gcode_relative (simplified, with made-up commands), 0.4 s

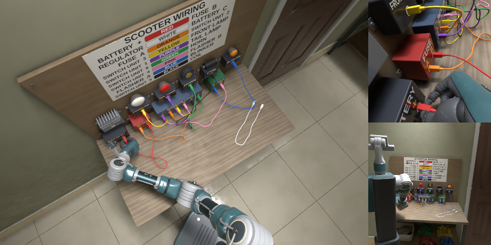R 667 -268 55, 72 -20 -67, -48 -83 -27, 1, tips 16 38 124, 16 61 126, 7 46 62, -10 43 56, -22 42 51. Base. Camera 264 -163 1127, 17 -29 -94, -87 -49 0

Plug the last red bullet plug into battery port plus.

G91 G1 X-6.6 Y3.8 Z3.9 A0.0 B0.0 C0.0 S7.0
M100 (thumb) -0.1 -7.3 0.3
M100 (index) -0.3 6.7 -0.4
M100 (middle) 0.0 0.0 1.5
M100 (ring) 0.1 -1.2 2.1
M100 (little) -0.2 -1.0 1.5
M100 (base) 0.2 0.0 0.1
